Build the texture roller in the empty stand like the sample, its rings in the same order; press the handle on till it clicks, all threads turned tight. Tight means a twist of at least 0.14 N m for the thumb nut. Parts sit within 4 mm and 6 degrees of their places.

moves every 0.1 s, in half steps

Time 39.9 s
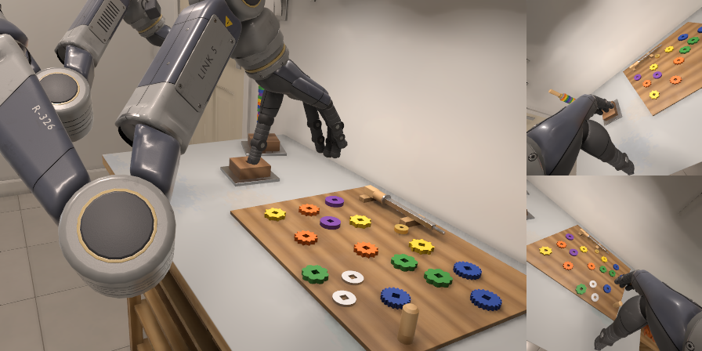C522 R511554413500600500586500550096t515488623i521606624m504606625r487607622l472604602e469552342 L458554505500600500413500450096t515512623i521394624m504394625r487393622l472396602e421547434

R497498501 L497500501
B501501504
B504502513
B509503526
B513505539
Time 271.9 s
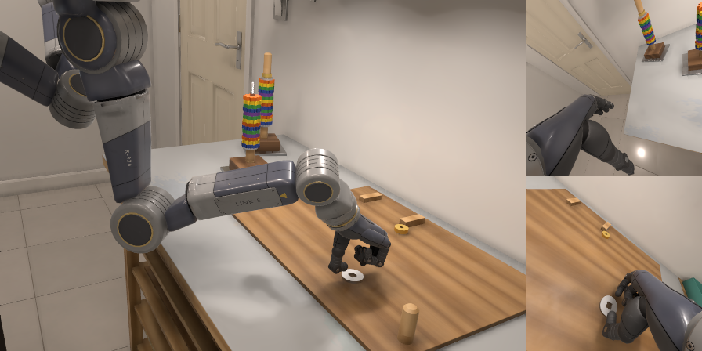C522 R545618437498600503590500545017t517524606i517568606m506544568r490541561l479540555e453594431 L396565567500600500459500409096t515512623i521394624m504394625r487393622l472396602e408558488

Rt500502500i500498501m500500506r500499505l500499504
Rt500504500i500496501
hold
Rt501503500i501495500
Rt501502500i501495500
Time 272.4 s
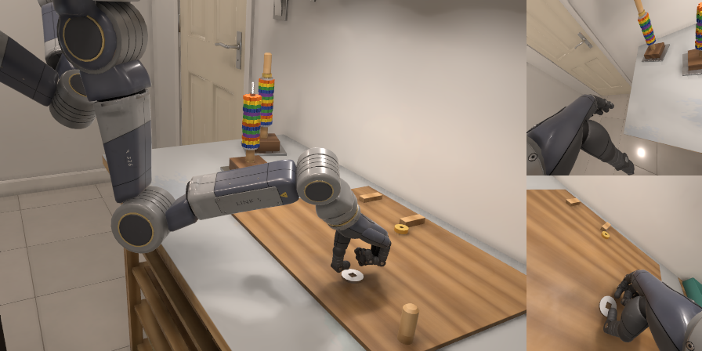C522 R545618437498600503589500545010t517529606i518564608m506544574r490540566l479539559e453594431 L396565567500600500459500409096t515512623i521394624m504394625r487393622l472396602e408558488

Rt500502500i500495500
Rt499503500i500495500
Rt500503500i501495500
Rt500503500i501495500
Rt500504500i500495500
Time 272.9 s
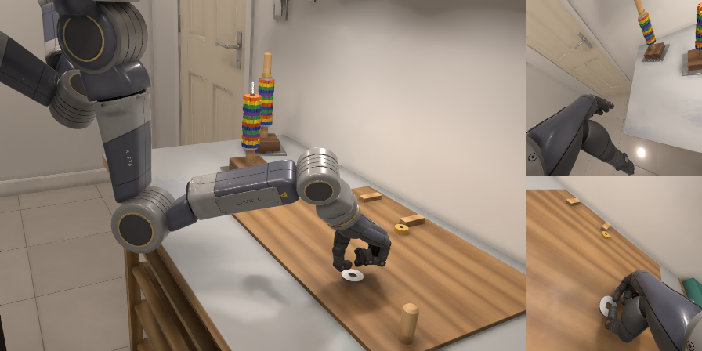C522 R545618437498600503589500545002t517533606i519556608m506544574r490540566l479539559e453594431 L396565567500600500459500409096t515512623i521394624m504394625r487393622l472396602e408558488

Ri500495500
Rt500503500
R503498490500498500500t500496500i499509500
R514500473500496500500
R519504465503496499500
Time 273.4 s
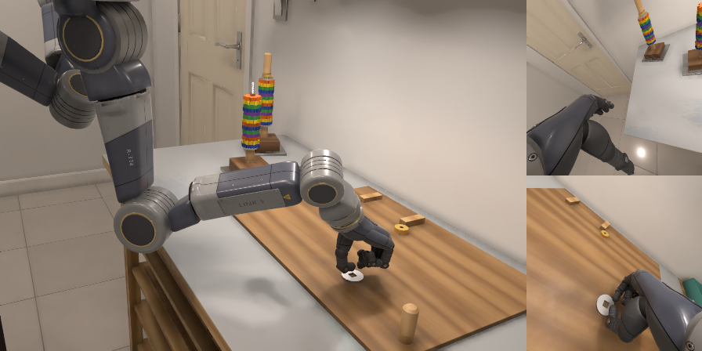C522 R546618436498600503589500546001t517534606i518557608m506544574r490540566l479539559e455593431 L396565567500600500459500409096t515512623i521394624m504394625r487393622l472396602e408558488

R515514467
R510518476
R504520489498500499500
R499516497
R496508502
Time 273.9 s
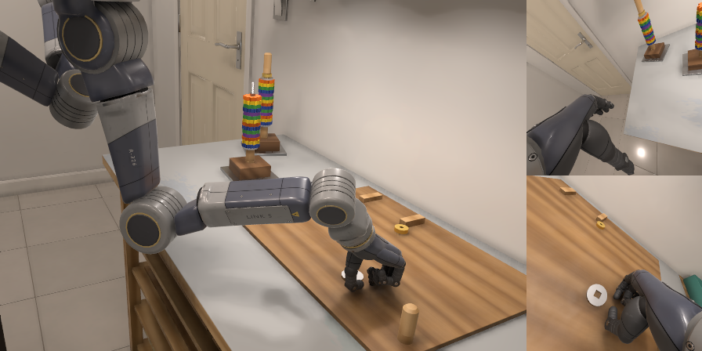C522 R550623430498600503588500547006t517532606i518562608m506544574r490540566l479539559e457592430 L396565567500600500459500409096t515512623i521394624m504394625r487393622l472396602e408557488

R493502508
R490500513
R487498518
R487498522i500501500
R484498527
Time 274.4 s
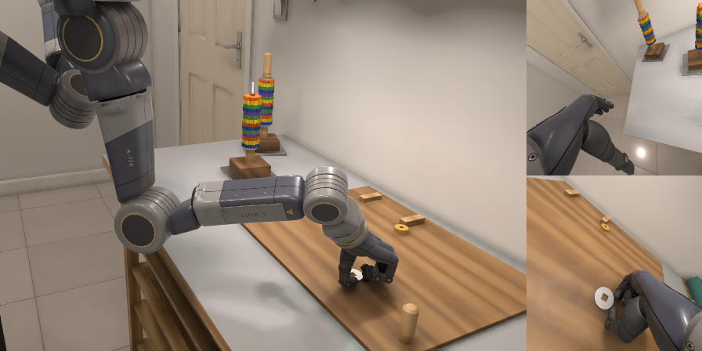C522 R548623433499600503588500547006t517532606i518562608m506544574r490540566l479539559e454593431 L396565567500600500459500409096t515512623i521394624m504394625r487393622l472396602e408558488

R479498534
R474498543
R471500548
R469498551
R468498553
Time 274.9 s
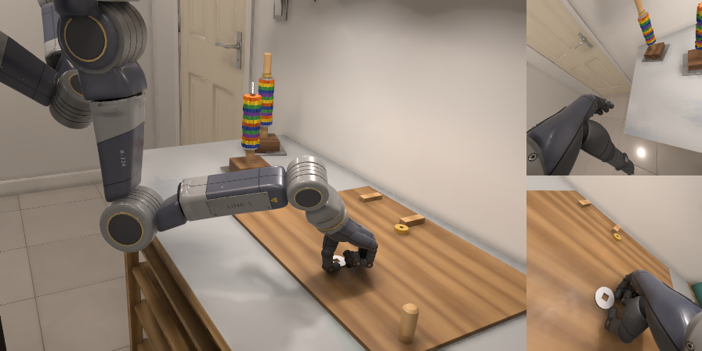C522 R541623446499600503588500547006t517532606i518562608m506544574r490540566l479539559e447595434 L396565567500600500459500409096t515512623i521394624m504394625r487393622l472396602e408558488

R471498553
R471498553
R468500553
R468498553
R469498551
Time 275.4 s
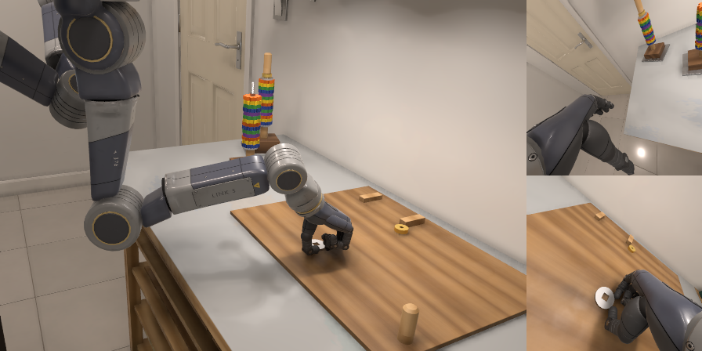C522 R533623461499600503588500547006t517532606i518562608m506544574r490540566l479539559e439595435 L396565567500600500459500409096t515512623i521394624m504394625r487393622l472396602e408558488

R471500553
R470498554
R468498553
R468498553
R469498551
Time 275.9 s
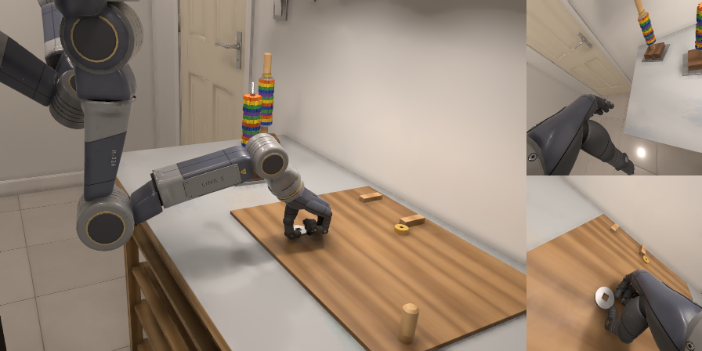C522 R526623475499600503588500547006t517532606i518562608m506544574r490540566l479539559e435595434 L396565567500600500459500409096t515512623i521394624m504394625r487393622l472396602e408558488

R469498551
R470498554
R470498554
R471500553
R471500548
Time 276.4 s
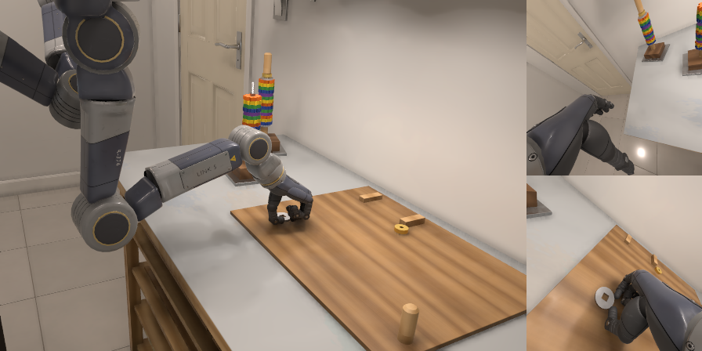C522 R517623491499600503588500547006t517532606i518562608m506544574r490540566l479539559e435595433 L396565567500600500459500409096t515512623i521394624m504394625r487393622l472396602e408558488

R475498541
R482498531
R485498521
R489498514
R493498508
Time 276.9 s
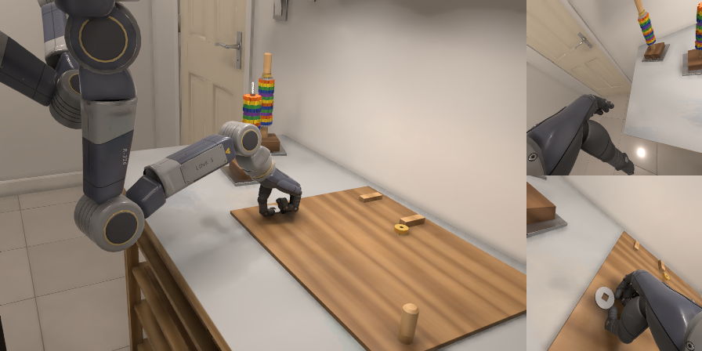C522 R513623499499600503588500547006t517532606i518562608m506544574r490540566l479539559e437595432 L396565567500600500459500409096t515512623i521394624m504394625r487393622l472396602e408558488

hold
hold
hold
hold
R496500507
R492500514
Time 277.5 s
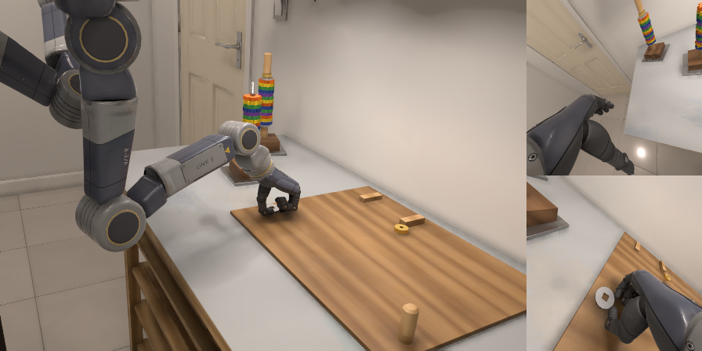C522 R512623501499600503588500547006t517532606i518562608m506544574r490540566l479539559e438595433 L396565567500600500459500409096t515512623i521394624m504394625r487393622l472396602e408558488

R487498518
R486498520
R488498521
R489498519
R489498514
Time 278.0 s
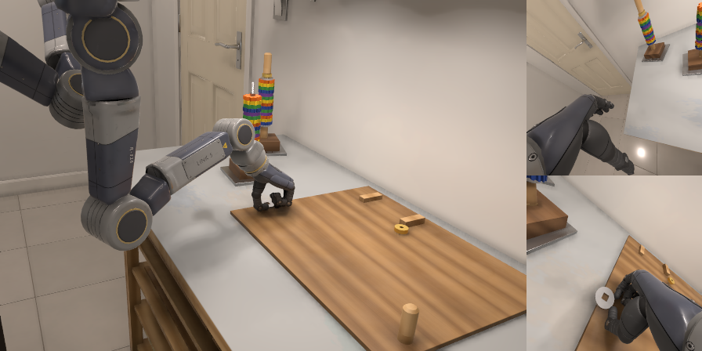C522 R509623506499600503588500547006t517532606i518562608m506544574r490540566l479539559e440595433 L396565567500600500459500409096t515512623i521394624m504394625r487393622l472396602e408558488

R490498513
R491498511
R493498508
R496500507
R497500505
